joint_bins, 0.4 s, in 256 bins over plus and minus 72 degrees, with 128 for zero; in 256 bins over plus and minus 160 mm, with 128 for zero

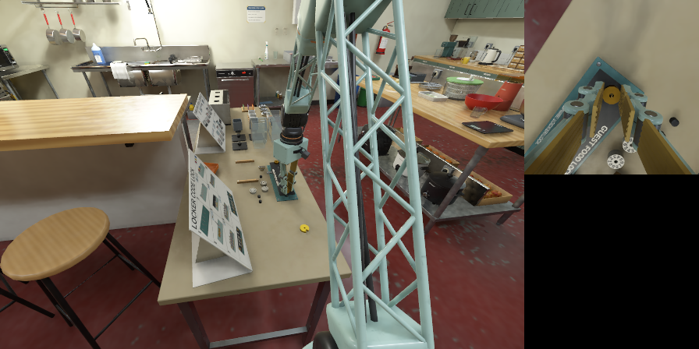R joints 27 35 113 0 32 145, 645 -320 59, 0 0 -100, -13 99 0, 24. Torso joints 34. Base. Head -31 36. Camera 55 165 680, 69 -41 -59, -51 -86 0

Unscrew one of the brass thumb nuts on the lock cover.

128 128 128 127 128 66 0 128 128 128 128 128 128
